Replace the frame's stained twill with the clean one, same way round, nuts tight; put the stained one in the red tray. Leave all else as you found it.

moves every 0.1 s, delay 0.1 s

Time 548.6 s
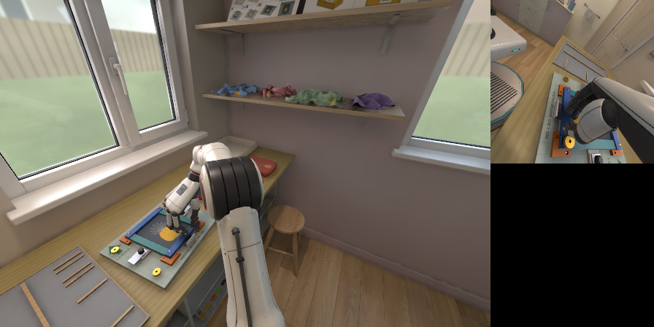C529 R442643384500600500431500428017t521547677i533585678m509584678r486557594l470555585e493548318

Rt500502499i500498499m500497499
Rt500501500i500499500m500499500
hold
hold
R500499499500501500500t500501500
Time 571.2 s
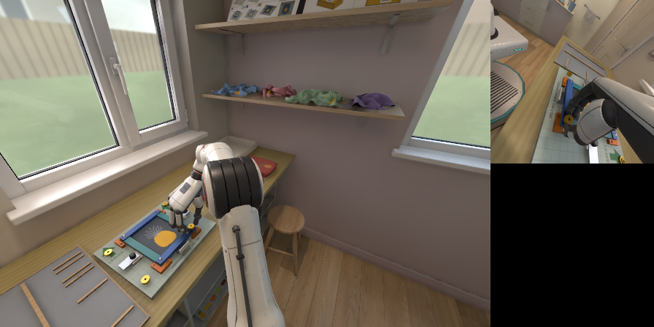C529 R444643386500600500431500428019t521546677i534587678m509586678r486557594l470556584e493549320

Rt500504498i499501499m500502499r500500498l500500499
Rt501511496i499498498m500498498r500500496l501500496
Rt502516495i499493498m500494497r500500496
R500499499t501512496i499495499m500496498r500500496l501501496
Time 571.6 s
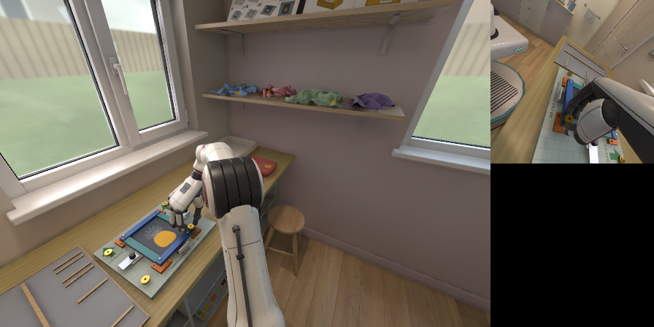C529 R444643386500600500431500428018t521548675i533587677m509586676r486557590l470556581e493549320

Rt502513496i499495499m500496499r500500496l501501496
Rm500497499r500500496
Rt502514496i499493498m500495499r500501496l500501497
R500499499500502500500r500501496l500501497
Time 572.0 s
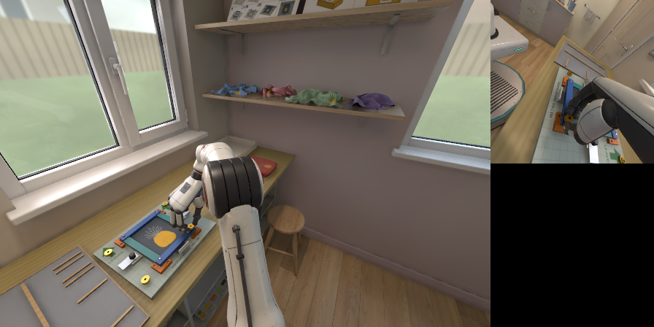C529 R444643386500600500431500428017t521548675i533587677m509586676r486557586l470557577e493549320

R500499499500518500500t502515496i499492498r500501496l500501497
R500498498500538499500m500495498r500501496l500501497
R501498498501549500500r499501497
R501499499501551501500t502516495r499502498l500501498
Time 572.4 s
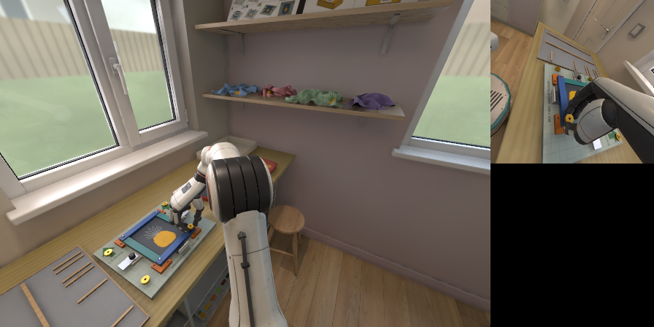C529 R444643386501600499409501458017t521548676i533586677m509585677r486558581l470558574e496545315

R500498498502548501500
R500498498502543500500
R501498499502539500500r500502499
R501498499502533500500
